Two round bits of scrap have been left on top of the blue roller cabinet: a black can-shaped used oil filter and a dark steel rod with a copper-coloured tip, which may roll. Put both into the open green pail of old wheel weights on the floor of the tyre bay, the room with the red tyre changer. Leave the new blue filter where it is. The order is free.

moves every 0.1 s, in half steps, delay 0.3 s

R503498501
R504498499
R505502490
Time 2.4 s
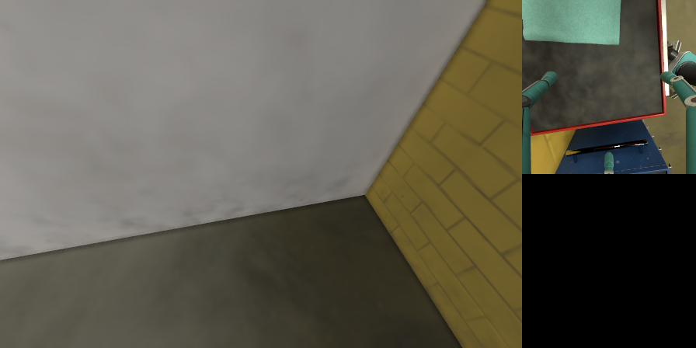C549 R964609168500600500589500454175t500404700i583548700m417548700e999539250

R508508476501500502500
R511516455e473524474
R514524435501500504500e462534461
R521530413500498506500e453542447
R527530394499498509500e445546433
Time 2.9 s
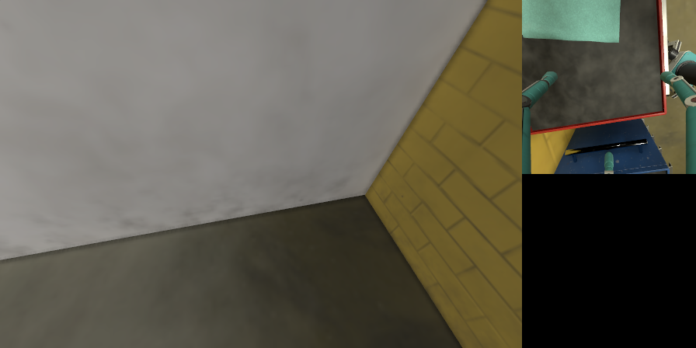C549 R964610166500600500589500454175t500404700i583548700m417548700e999539249

R536528378498496511500e442544417
R543522363497496514500e441540403
R554516350495494517500
R563508340493494522500
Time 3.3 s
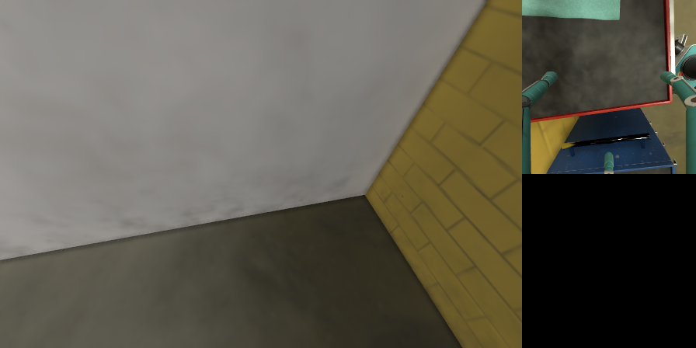C549 R967615152496600500589503455175t500404700i583548700m417548700e998546241

R572496337490494525500
R580484336486494526500
R587472342483492528500e468502361
R592464351481492528500
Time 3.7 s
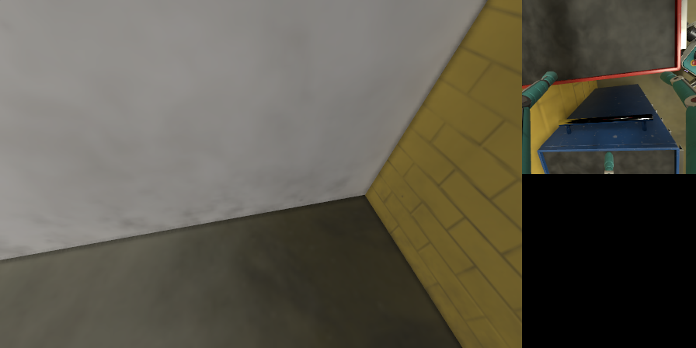C549 R976618123484599497590513458175t500404700i583548700m417548700e985554216

R594456363479490529500
R596454377478490527500
R592454391477492525500
R586456409477492524500
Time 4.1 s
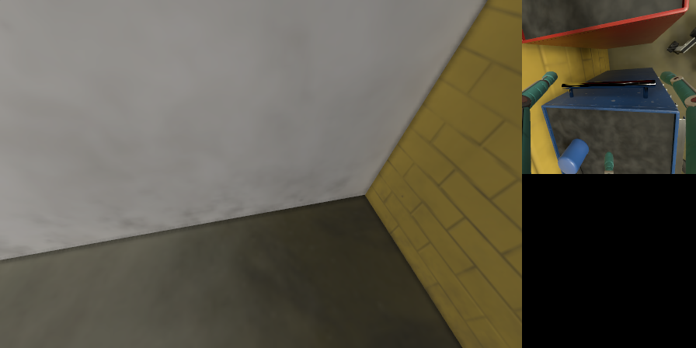C549 R987613099471595489589522460175t500404700i583548700m417548700e981555197

R577460425480492520500
R564464442483494517500
R549472459485496512500
R535480474490496508500
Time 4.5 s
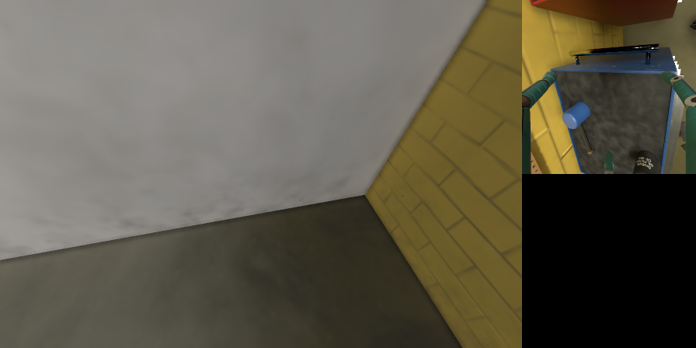C549 R999605079457587474587531461175t500404700i583548700m417548700e981556171

hold
R509494497
hold
hold
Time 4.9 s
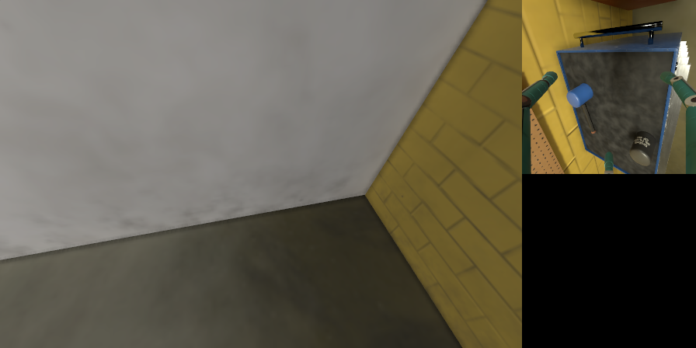C549 R999601072453582468586533461175t500404700i583548700m417548700e983557163

hold
hold
hold
R504496500
R507494502
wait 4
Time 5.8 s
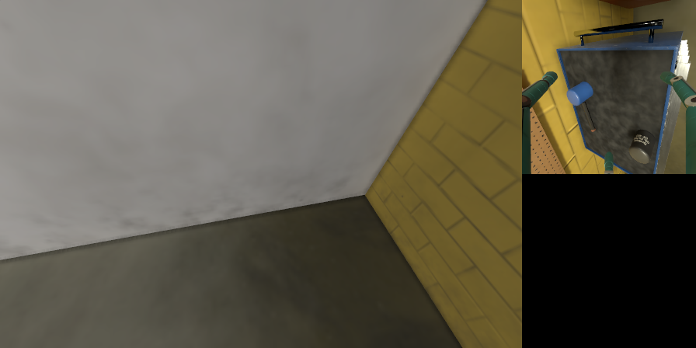C549 R999601072453582467586533461175t500404700i583548700m417548700e983557163

B501502498
B504507493
B509514486
B514522479
B519529472
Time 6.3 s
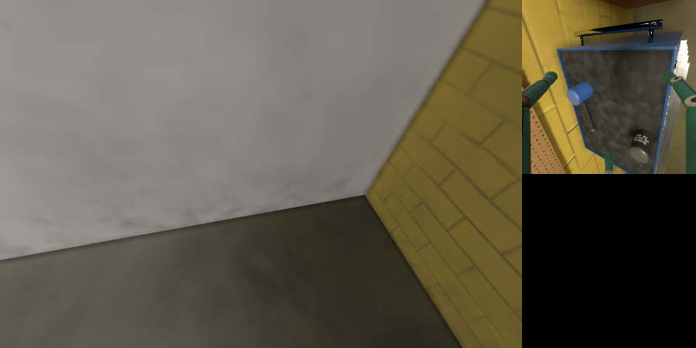C549 R999601073453582467586533461175t500404700i583548700m417548700e984557163

B523536465
B528541459
B531546454
B535550449
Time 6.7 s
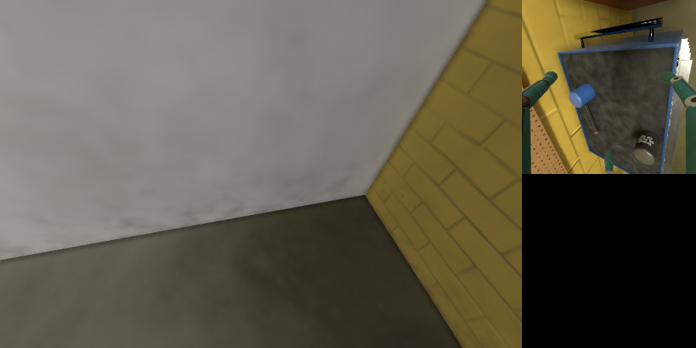C549 R999601070451582471583533455175t500404700i583548700m417548700e990556160

B537553445
B540556442
B541559440
B542561438
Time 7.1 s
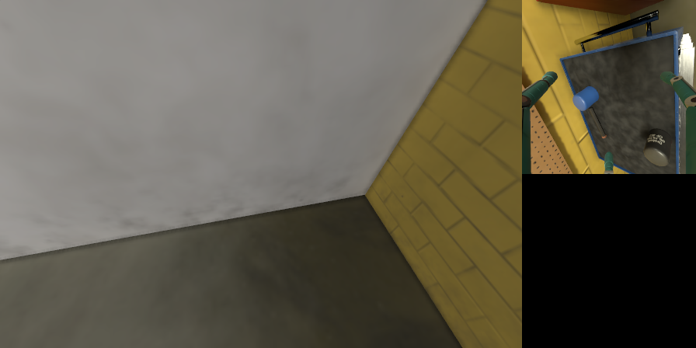C549 R999600066447582478576534444175t500404700i583548700m417548700e999556158

B543561438
B543560439
B542559440
B540557442
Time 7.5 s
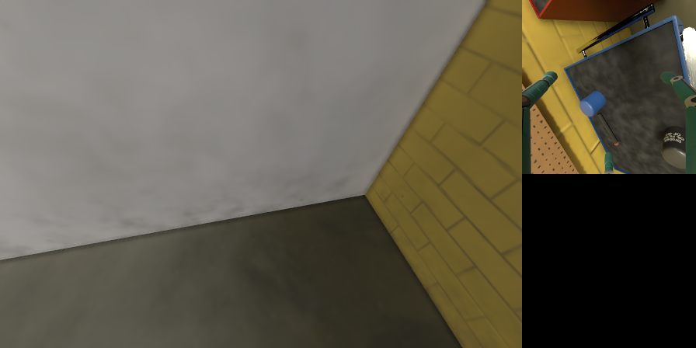C549 R999601061444582487565533432175t500404700i583548700m417548700e999556153

B538555444
B535551448
R503498501 B531546453
B528541459
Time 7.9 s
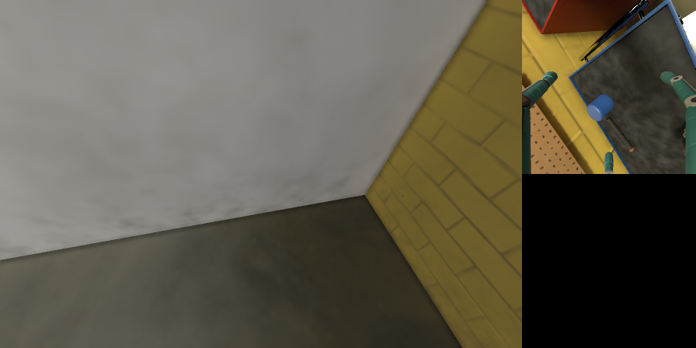C549 R999601056443582497553533422175t500404700i583548700m417548700e999557146

B524535465
B519529471
B514522477
B510516484
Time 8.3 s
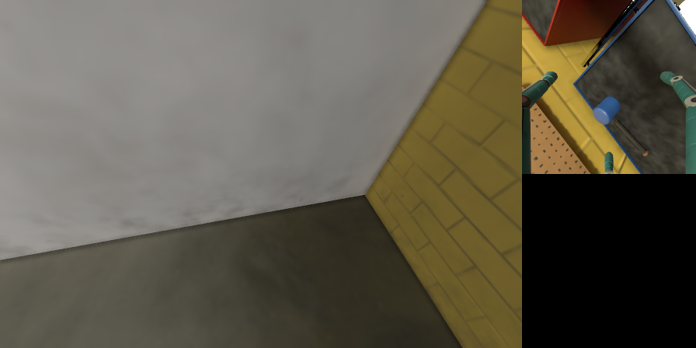C549 R998601053443582504543534416175t500404700i583548700m417548700e999557141

B505508492
hold
hold
hold
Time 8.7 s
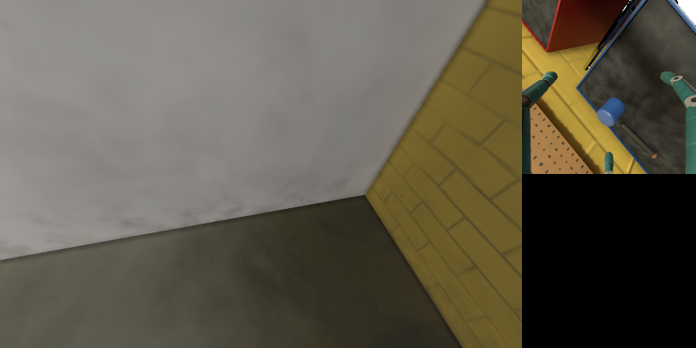C549 R996601052444582508537533413175t500404700i583548700m417548700e999557137

hold
hold
hold
hold
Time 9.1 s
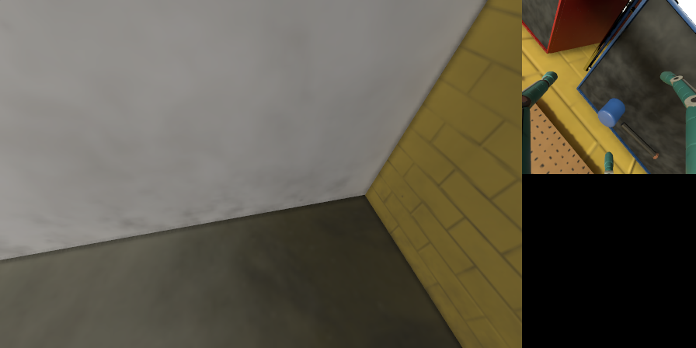C549 R996601053444582508537533413175t500404700i583548700m417548700e999557137

hold
hold
R502498495500498500500
R495502474504490499500t500506500i495497500m505497500
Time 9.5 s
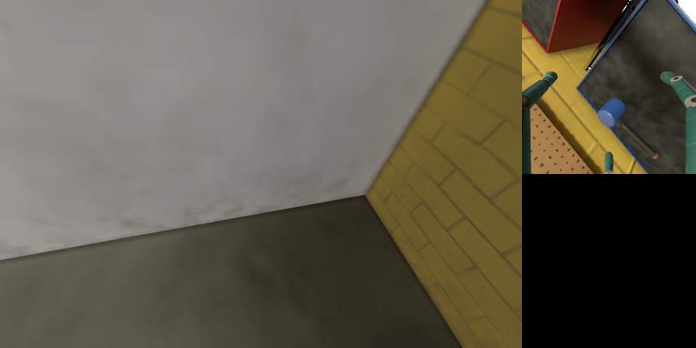C549 R996601052444582508537533413175t500404700i583548700m417548700e999557136

R485508452510480498500t500512500i490494500m510494500
R478514434514472497500t500512500i490494500m510494500
R473516427514468497500t500511500i491495500m509495500
R475516426514468497500t500511500i490495500m510495500
R476514428514468497500t500511500i490495500m510495500
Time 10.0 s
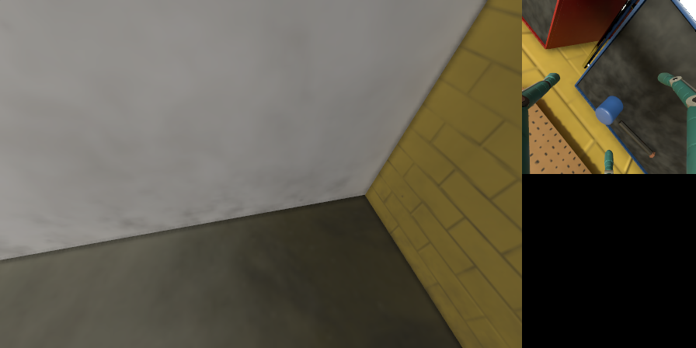C549 R994602048444582507543536417160t500413700i575543700m425543700e999557131

R475516426515466499500t500511500i491495500m509495500
R475514426515466499500t500511500i491494500m509494500
R475514426512466498500t500511500i491494500m509494500
R475514426512468498500t500511500i490494500m510494500
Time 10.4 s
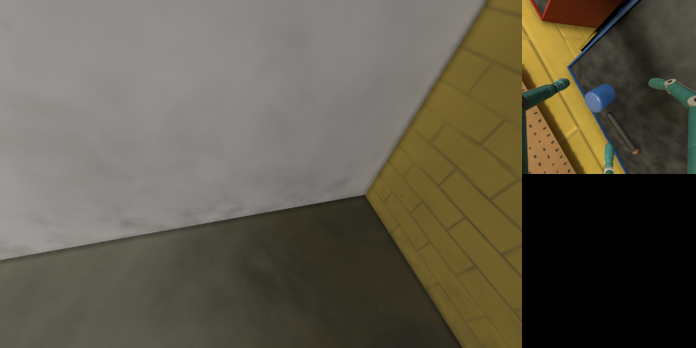C549 R989605036445583503558541429133t500428700i563537700m437537700e999557122

R473516427512468498500t500511500i490494500m510494500
R473516427514468497500t500511500i490494500m510494500
R473514427514468497500t500512500i490494500m510494500
R475514426514468497500t500512500i490494500m510494500
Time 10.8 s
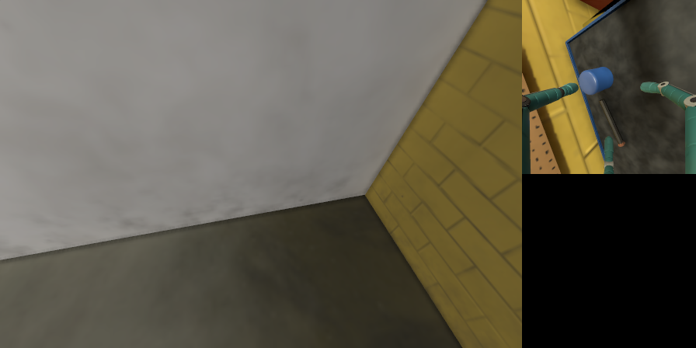C549 R984608023446584500571545445105t500442700i551529700m449529700e999557113

R474516429514468497500t500512500i490494500m510494500e492490450
R474518431512466498500t500512500i489494500m511494500
R473522438513466500500t500505500i489494500m511494500
R472526442513466500500t500506500i495497500m505497500
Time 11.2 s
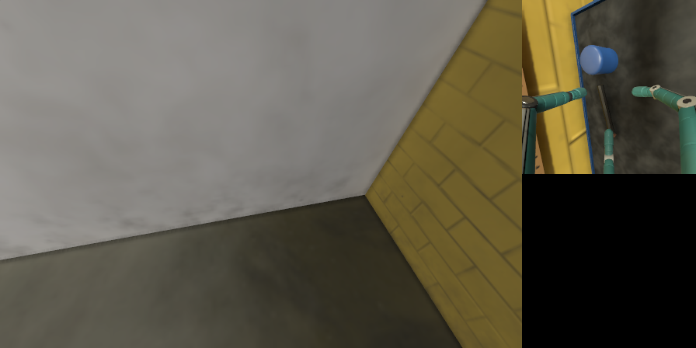C549 R980611011448586497580547463074t500458700i539522700m461522700e999556102

R469530450514468497500t500502499
R469536456514468497500t500509498i493496498m507496498
R467540463514468497500t500501500i499499500m501499500
R467544469512468498500t500505499i493496498m507496498
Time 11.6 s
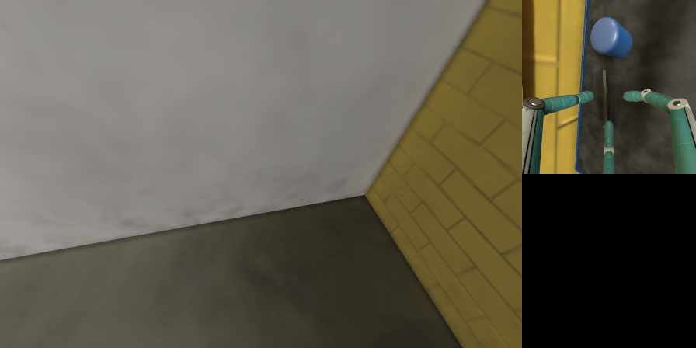C549 R975614001450586494585548480053t500466700i528516700m472516700e999555096

R466548476512468498500t500497501i502501501m498501501
R465552481514468497500
R464554483515468499500
R463552482515468499500
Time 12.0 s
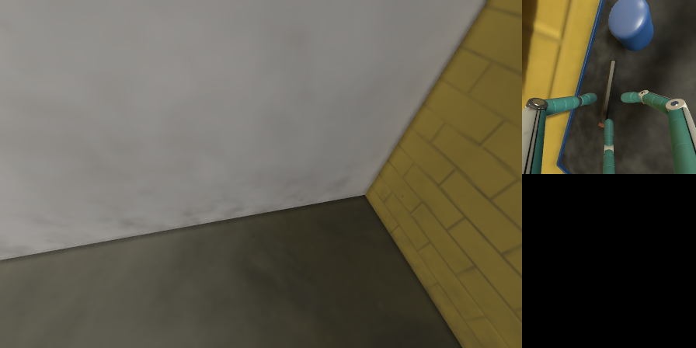C549 R969621000453588493588547501044t500471699i525514699m475514699e999557089

R464554483513468500500
R467550485512468498500
R477536489508478499500
hold
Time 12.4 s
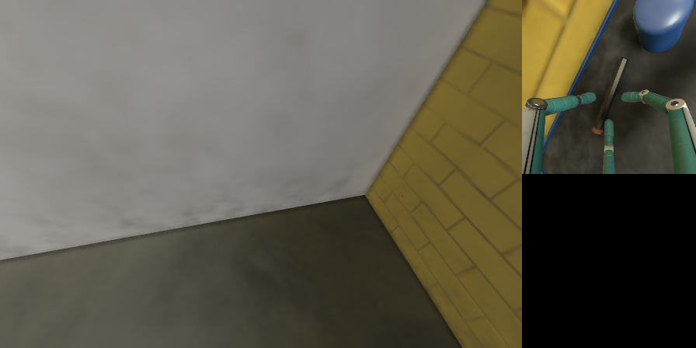C549 R962632000457590492587544523047t500470699i526515700m474515700e999561082

hold
hold
R504498500500500500500
hold
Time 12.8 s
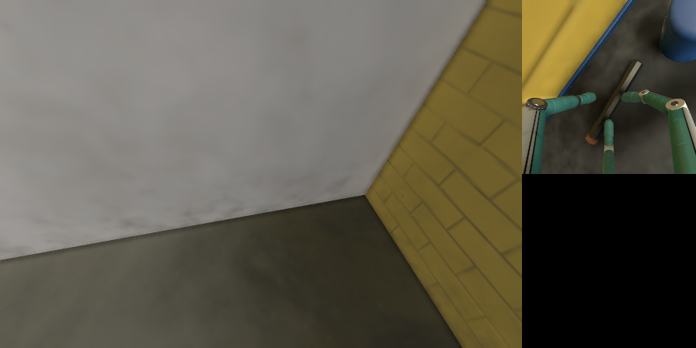C549 R958638000459591491584542535047t500470699i526515700m474515700e999562080

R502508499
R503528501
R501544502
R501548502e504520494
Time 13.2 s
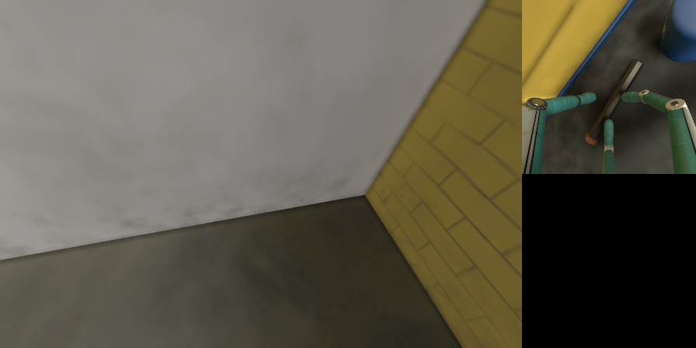C549 R958638000459591490584542536047t500470699i526515700m474515700e999562080

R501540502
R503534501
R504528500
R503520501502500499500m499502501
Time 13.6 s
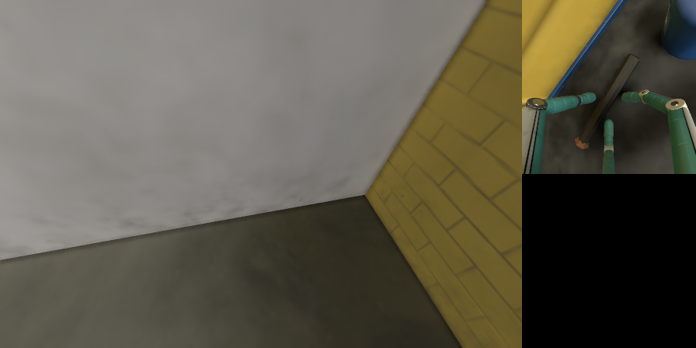C549 R958645000459591491584542535047t500470699i526515700m474515700e999565079

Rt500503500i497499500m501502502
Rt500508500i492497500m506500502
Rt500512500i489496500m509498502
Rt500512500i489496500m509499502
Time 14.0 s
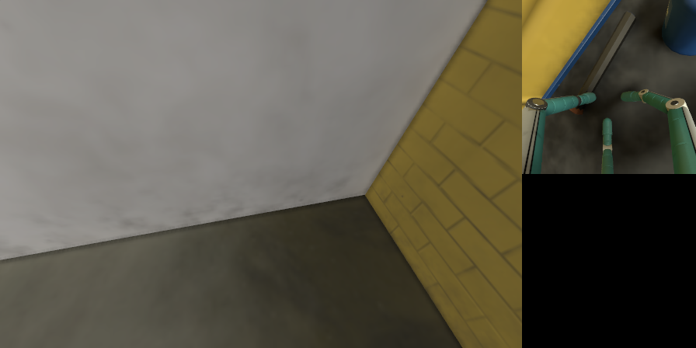C549 R959647000459591490584542536044t500470699i526513699m476510698e999567079

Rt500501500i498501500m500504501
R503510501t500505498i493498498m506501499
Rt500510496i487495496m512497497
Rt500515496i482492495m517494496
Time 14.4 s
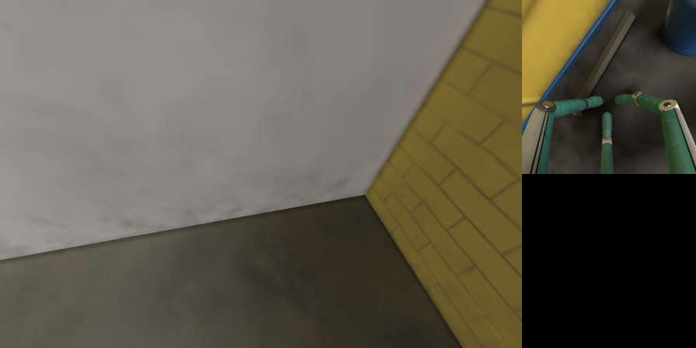C549 R958648000459591491584541536020t500483699i516507699m486504698e999567078

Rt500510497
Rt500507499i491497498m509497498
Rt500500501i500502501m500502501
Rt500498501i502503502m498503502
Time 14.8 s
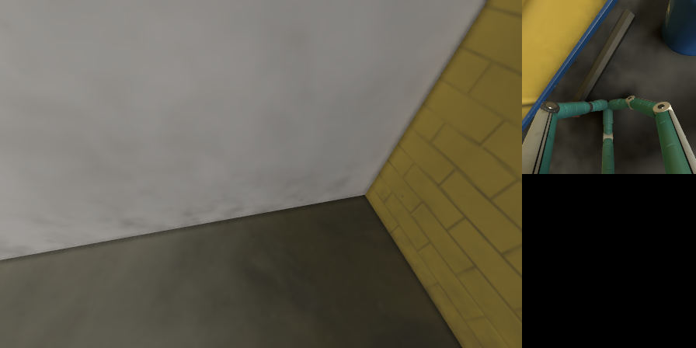C549 R958649000459591491584541536000t500492696i505501695m496501695e999567079

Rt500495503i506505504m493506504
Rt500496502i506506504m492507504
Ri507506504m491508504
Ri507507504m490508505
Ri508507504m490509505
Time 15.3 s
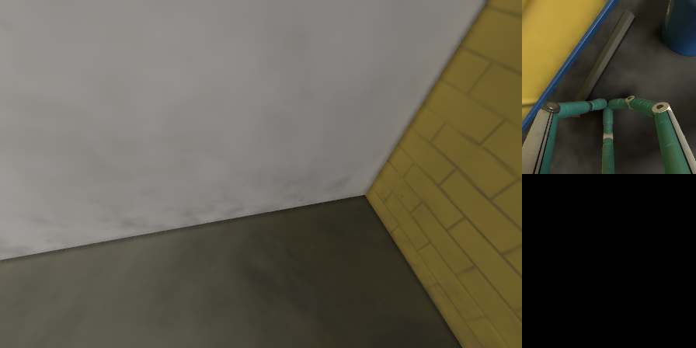C549 R958649000459591491584542536004t500488700i507502697m494502697e999567079

R504498500i508508504m489509505
R504488499i508508504m489509505
R502476499t500495500i513510503m484512504
R502468499t500489500i517512501m480515502
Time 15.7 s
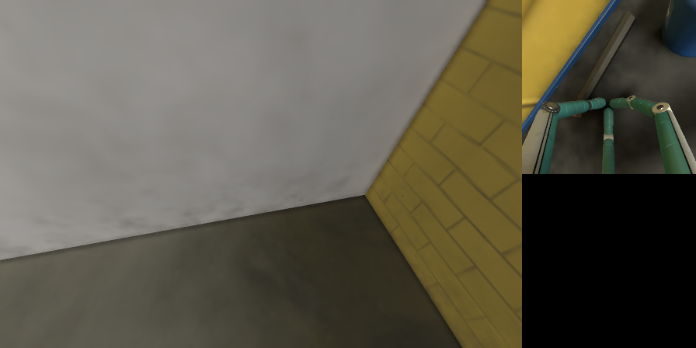C549 R958648000459591491584542536008t500487699i509504699m492504698e999567079

R496464501t500489500i513507499m480514500
R491464503503500501500t500493500i502500498m493503499
R481468507504500500500i496496498m505495498
R475474507507500502500m509493499
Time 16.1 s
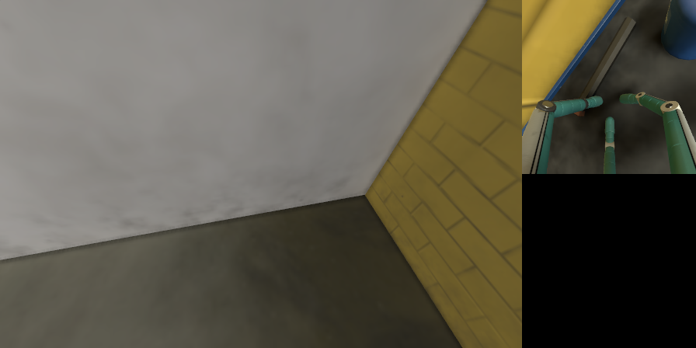C549 R958644000459591491584541536046t500477700i526517701m471519702e999565079

R470482507507500502500m507495499
R469490507507500502500
R467494510509500501500
R467496510509502501500
